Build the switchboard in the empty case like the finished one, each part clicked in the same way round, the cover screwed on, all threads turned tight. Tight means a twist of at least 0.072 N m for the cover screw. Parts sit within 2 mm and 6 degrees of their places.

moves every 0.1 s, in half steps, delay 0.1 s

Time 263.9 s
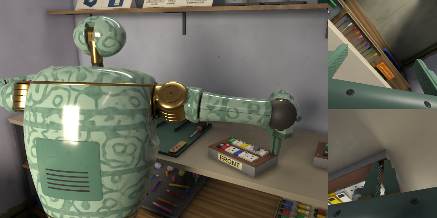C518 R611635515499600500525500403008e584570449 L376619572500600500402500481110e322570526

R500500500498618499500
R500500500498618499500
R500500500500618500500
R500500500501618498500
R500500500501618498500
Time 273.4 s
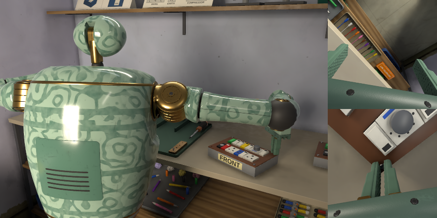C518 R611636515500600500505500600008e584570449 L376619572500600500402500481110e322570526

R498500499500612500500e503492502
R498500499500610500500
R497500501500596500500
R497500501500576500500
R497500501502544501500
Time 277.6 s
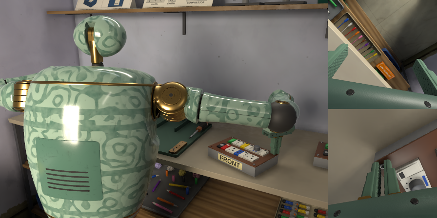C518 R611635515499600500402499482007e583571449 L376619572500600500402500481110e322570526

R498498499500610500500
R498498499500610500500
R498498499500608500500
R498498499500606500500
R498498499500594500500
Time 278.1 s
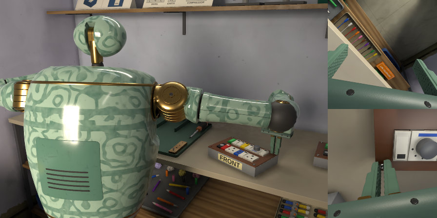C518 R611636515499600500434500575007e584571449 L376619572500600500402500481110e322570526

R499498497500574500500
R499498497500542500500
hold
hold
R498498499500538500500
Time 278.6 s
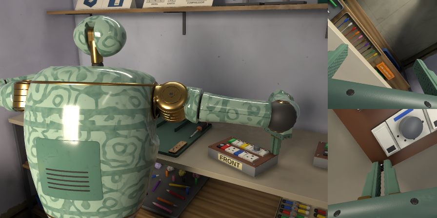C518 R611636515500600500464500593007e583571449 L376619572500600500402500481110e321570526

R498498499500576500500
R498498499500594500500
R499498497500598500500
R499498497499584502500
R501498498499564502500e503488504
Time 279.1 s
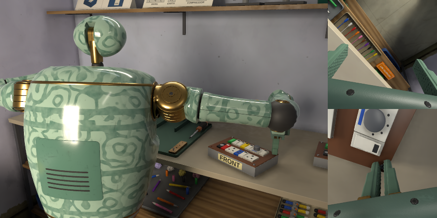C518 R610636515499600500542500591008e584570449 L376619572500600500402500481110e321570526

R501498498498534499500
hold
hold
hold
R500498500500532500500
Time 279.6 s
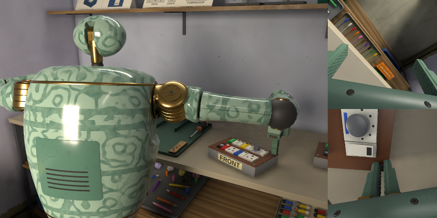C518 R611635515500600500555501583007e584569449 L376619572500600500402500481110e322570526

R500498500500564500500
R500498500500564500500
R498498499500550500500
R498498499500528500500
R498498499500510500500
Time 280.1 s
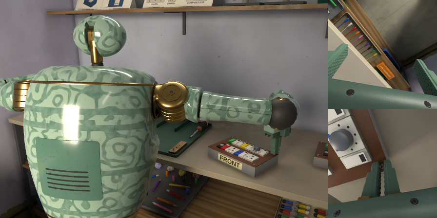C518 R611635515499600500587501550007e584569449 L376619572500600500402500481110e322570526

hold
hold
R499498497500468500510
R499498497500432500505
R500498500500406500500
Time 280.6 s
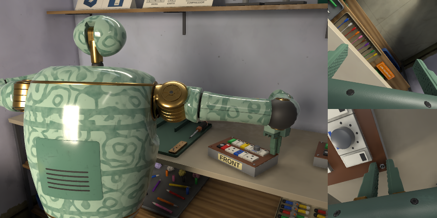C518 R610635515500600500572501569012e584569449 L376619572500600500402500481110e322570526

R500500500500392500500
R500500500500384500500
R500498500502382501500
R500498500499384502500
R501500498500384500500e502496501
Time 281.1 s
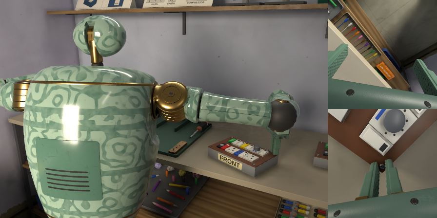C518 R611635515499600500475500597012e584570449 L376619572500600500402500481110e322570526

R500500500500382500500
R500500500500384500500
R500498500500382500500
R501500498500384500500
R500500500500400500500
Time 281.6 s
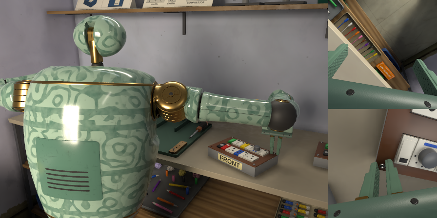C518 R611636515500600500402500520012e584570449 L376619572500600500402500481110e322570526

R498498499500426500488
R498498499500480500500
R501500498500532500500
R501500498500556500500
R501500498500558500500
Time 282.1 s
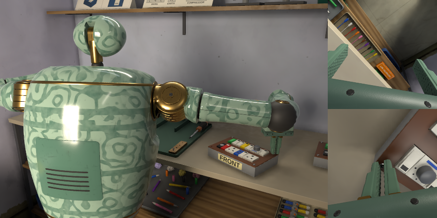C518 R611635515500600500401500512007e584571449 L376619572500600500402500481110e322570526

R500500500500536500500
hold
R500500500500502500500
hold
R500500500500506500500
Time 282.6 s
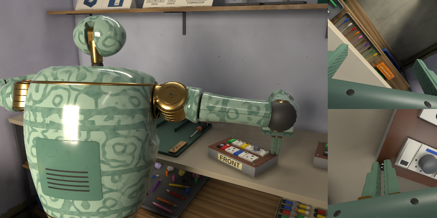C518 R611635515500600500404500528007e584571449 L376619572500600500402500481110e322570526

R500500500500532500500
R500500500500560500500
R500500500500562500500
R498500499500550500500
R498500499500530500500
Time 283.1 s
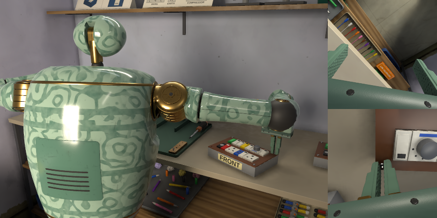C518 R611635515500600499425500566007e584570449 L376619572500600500402500481110e322570526

hold
hold
R498500499500532500500
R498500499500562500500
R498500499500564500500
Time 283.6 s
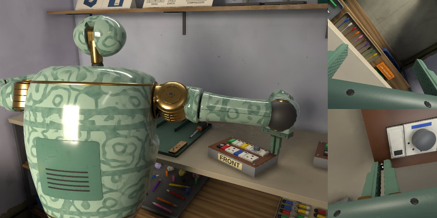C518 R611636515500600499445500584007e584570449 L376619572500600500402500481110e322570526

R500500500500550500500
R500500500502530501500
hold
hold
R500498500500524500500
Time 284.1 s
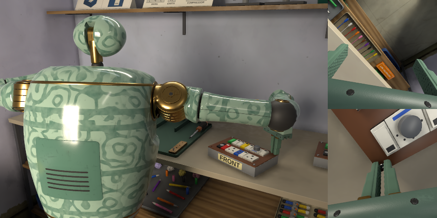C518 R611636515499600500467500594007e584570449 L376619572500600500402500481110e322570526

R500498500500548500500
R500500500501550498500
R500500500501538498500
R498500499500522500500
hold
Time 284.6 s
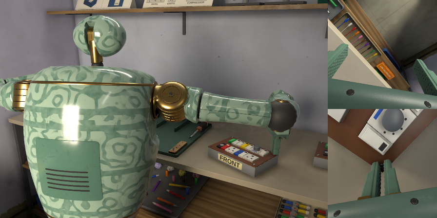C518 R611636515500600500502500600007e584570449 L376619572500600500402500481110e322570526

hold
R500500500500526500500
R500500500500548500500
R500500500500548500500
R500498500500538500500
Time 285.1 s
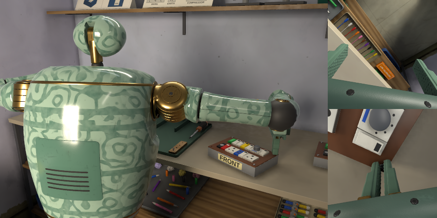C518 R611636515500600500528500596007e584570449 L376619572500600500402500481110e322570526

R500498500500522500500
hold
hold
R499498502500500500510
R499498502500500500505
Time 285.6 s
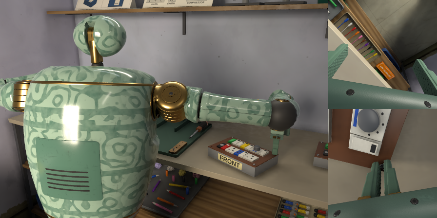C518 R611636515499600499537501593012e584570449 L376618572500600500402500481110e322570526

hold
R499500497
R499498497
R500484500
R495470502500498500500
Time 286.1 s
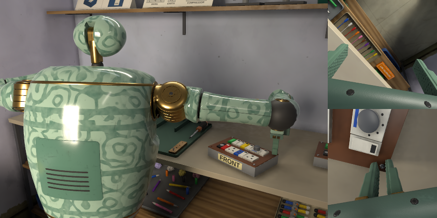C518 R611634515500600500537501593012e584570449 L376619572500600500402500481110e322570526

R479468504500488500500e499498493
R461472513500474500500e500494496
R432480524500452500500
R404486533500430500503
R387490538500410500500
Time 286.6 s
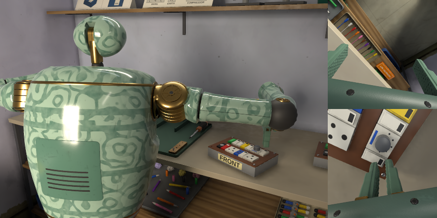C518 R596628520500600500503500600015e584569449 L376619572500600500402500481110e322570526

R378494537499398502500
R377498536499392502500
R380498534501390503500
R382498530501388503500
R385498530499390502500e496450576
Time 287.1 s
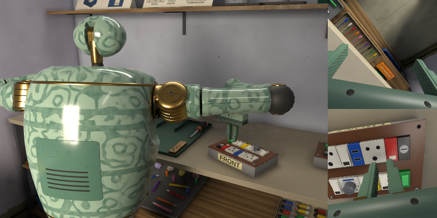C518 R564627530501600500417500556015e585558462 L376619572500600500402500481110e322570526

R383498529499390502500e492454585
R380498529499390502500e482458593 Le502500501
R379496528501390503500e473460602
R375500526501390503500e465470608
R379506524501400503500e453474609
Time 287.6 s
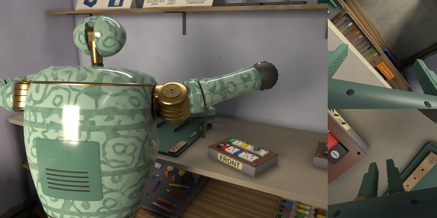C518 R532626538501600500409501458015e579547489 L376618572500600500402500481110e322570526

R389512523501412503500e440472606
R410520518501430503500e445488586
R433526513502448501500e459512564
R459530507502468501500
R482528504501484503500
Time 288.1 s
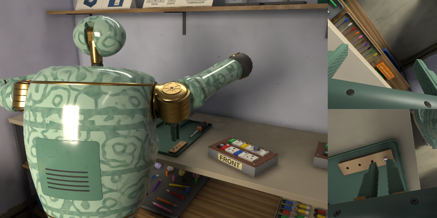C518 R510632542501600500448500415015e566545510 L376619572500600500402500481110e322570526

R495516502
R500504500500498500500
R500500500
hold
R500502500
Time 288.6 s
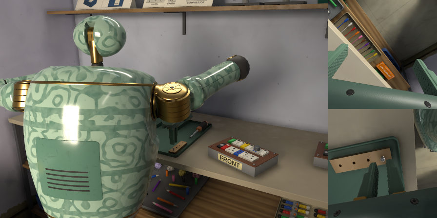C518 R509634542500600500451500413015e566547511 L376619572500600500402500481110e322570526

R501512498
R499524497
R498530499
R500528500
R501518498
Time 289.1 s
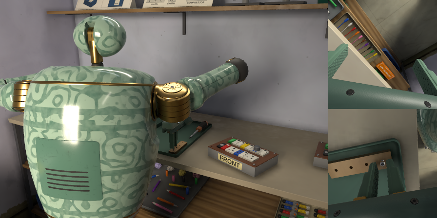C518 R509641542500600500451500413015e565550513 L376619572500600500402500481110e322570526

hold
hold
R498498499500500500485
hold
hold
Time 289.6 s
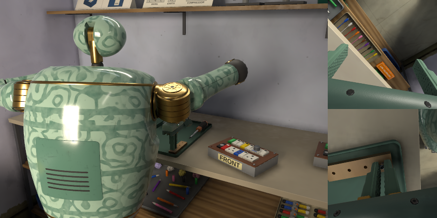C518 R509641542500600500451500413008e565550513 L376619572500600500402500481110e322570526

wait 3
R501482498
R501466498500498500500
R503460499500486500500e508486486
R505460498500470500500
R515458497500446500500
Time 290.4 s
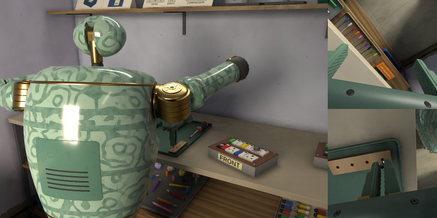C518 R510635542500600500457500410008e567547510 L376619572500600500402500481110e322571526

R528454495500422500500
R542460491500404500500e529486452
R552474490500396500500e527486451
R556486490499394497500
R557492488499394497500
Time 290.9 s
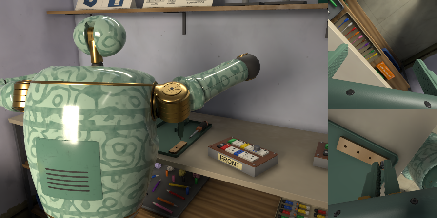C518 R520625540499600500536500407008e574544498 L376618572500600500402500481110e322570526

R557494488500392500500e530518446
R557494488500392500500e528518447
R557494488500392500500
R557496488500394500500
R560496488501394498500
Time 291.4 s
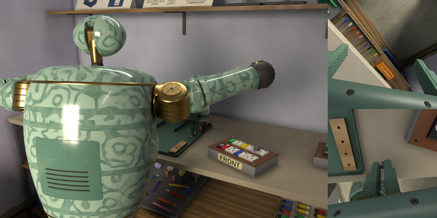C518 R535624537499600500598501482008e581550482 L376619572500600500402500481110e322570526

R561500486501394498500
R553510486498410499500
R543520489498428499500
R526522494501454498500
R511520497501478498500
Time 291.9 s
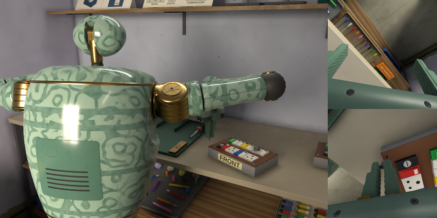C518 R549626534500600500581500559008e584556472 L376619572500600500402500481110e322570526

R504512497500492500500
hold
hold
hold
R497500501
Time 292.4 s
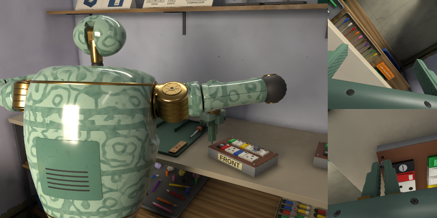C518 R550629534500600500577500564008e584556472 L376619572500600500402500481110e322570526

R498502503
R498504503
R499506502
R500506500
R501508498
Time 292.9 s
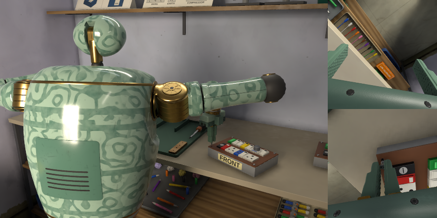C518 R550630534500600500577500564008e584556473 L376619572500600500402500481110e322570526

R499508497
R498508499e500492504
R500508500e498490508
R500508500
R501510498
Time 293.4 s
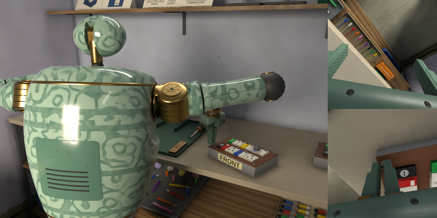C518 R550633534500600500577500564008e584555475 L376619572500600500402500481110e322570526

R501510498
R500508500
R500506500
hold
R499502497
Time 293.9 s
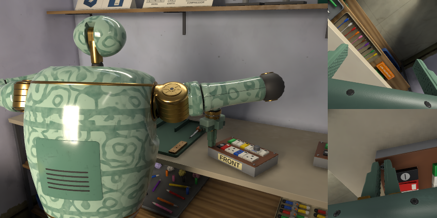C518 R550635534500600500577500564008e584556475 L376619572500600500402500481110e322570526

R498502499
hold
hold
R501502498500532500500
R501502498500566500500
R501502498500592500500
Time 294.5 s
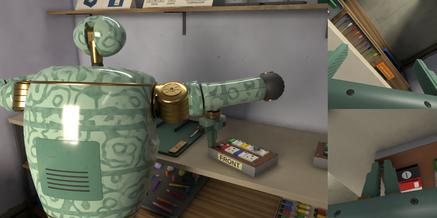C518 R550635534500600500590500544008e584555475 L376619572500600500402500481110e322570526

R500502500500608500500e499498502
R498502499500614500500
R500502500500618500500
R501502498500618500500
R501502498500618500500e499494502
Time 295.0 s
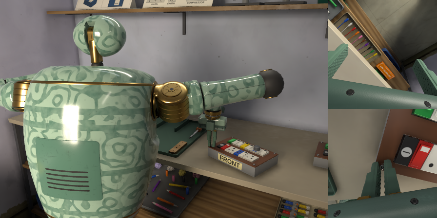C518 R550635534500600500582500443008e583553476 L376619572500600500402500481110e322570526

R501502498500616500500
R500502500500618500500
R500500500500616500500e497492505
R500500500500620500500
R501500498500618500500
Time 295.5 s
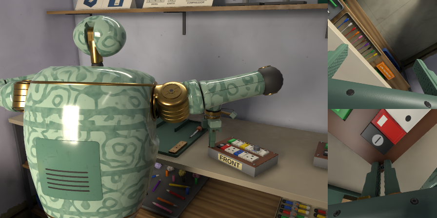C518 R550635534500600500486500401008e583550477 L376619572500600500402500481110e322570526

R501500498501616498500e497490505
R501500498501616498500
R500500500500616500500e497490505
R500500500500618500500
R500500500500616500500
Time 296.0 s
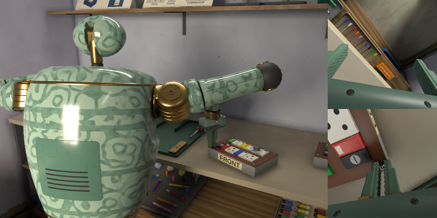C518 R550635534500600500405500468008e582547478 L376619572500600500402500481110e322571526

R501500498500614500500e495488509
R501500498500616500500
R501500498501618498500
R501500498501616498500
R501500498500616500500e492480507
